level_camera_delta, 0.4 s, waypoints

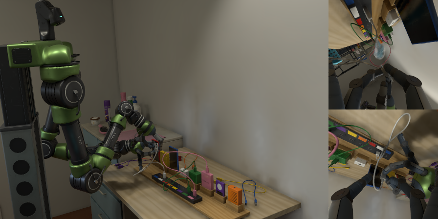R -80 549 1589, 23 91 34, -91 8 41, 79, tips 0 -34 146, 12 104 128, -12 21 147. L -76 581 1612, 74 10 -66, 59 -55 59, 47, tips 0 10 145, 12 -104 128, -12 -5 144. Base. Camera 748, -1 23 97, 100 5 0

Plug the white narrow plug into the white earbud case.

R505513506500500500501t500500500i500500500m500501500 L500500500500500500486t500487495i500500500m500518490 B500500500
